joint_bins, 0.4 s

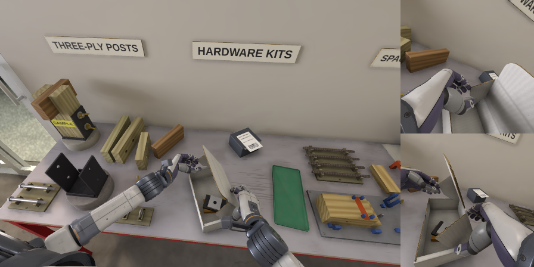R joints 3 25 -51 118 -15 -54 71, 421 -2 118, 20 40 -89, 98 -1 22, 81, tips 16 -1 124, 22 95 125, 4 95 125, -12 95 122, -28 96 107. L joints -2 35 -27 104 2 -20 107, 534 163 133, 44 -78 -45, -85 -52 6, 23, tips 15 -29 124, 21 -66 126, 4 -68 125, -12 -66 122, -28 -68 109. Torso joints 846. Base. Head 17 46. Camera 127 23 759, 67 21 -72, 30 -96 0

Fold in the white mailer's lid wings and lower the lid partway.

146 149 116 128 154 147 111 212 128 128 128 127 126 129 128 128 128 128 128 128 128 128 128 124 145 130 145 146 114 136 61 128 128 128 128 128 128 128 129 128 128 128 128 128 128 128 128 128 128 128 128 128
